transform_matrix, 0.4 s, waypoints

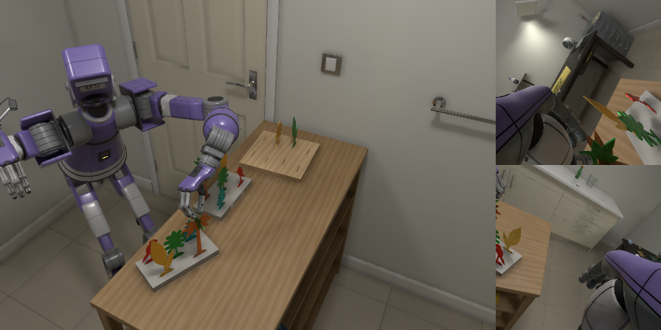R 378 -327 355, 0 0 -100, 100 0 0, 96, tips 15 -12 123, 21 106 124, 4 106 125, -13 107 122. L 646 41 212, 36 -18 -92, 1 98 -19, 17, tips 15 -31 124, 21 -63 126, 4 -63 125, -12 -63 122. Base. Camera 1410 -376 1042, -62 50 -61, 63 78 0
right matrix: 0.000 1.000 -0.002 0.378 1.000 0.000 0.000 -0.327 0.000 -0.002 -1.000 0.355; gripper: 0.096; thumb: 0.015 -0.012 0.123; index: 0.021 0.106 0.124; middle: 0.004 0.106 0.125; ring: -0.013 0.107 0.122
left matrix: -0.933 0.013 0.360 0.646 -0.056 0.982 -0.179 0.041 -0.356 -0.187 -0.916 0.212; gripper: 0.017; thumb: 0.015 -0.031 0.124; index: 0.021 -0.063 0.126; middle: 0.004 -0.063 0.125; ring: -0.012 -0.063 0.122
base: 0.000 0.000 0.000

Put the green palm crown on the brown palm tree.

right matrix: 0.000 1.000 0.000 0.377 1.000 0.000 0.000 -0.327 0.000 0.000 -1.000 0.357
left matrix: -0.932 0.013 0.361 0.603 -0.056 0.982 -0.180 0.053 -0.357 -0.188 -0.915 0.247; gripper: 0.020; thumb: 0.015 -0.029 0.124; index: 0.021 -0.064 0.126; middle: 0.004 -0.064 0.125; ring: -0.012 -0.064 0.122
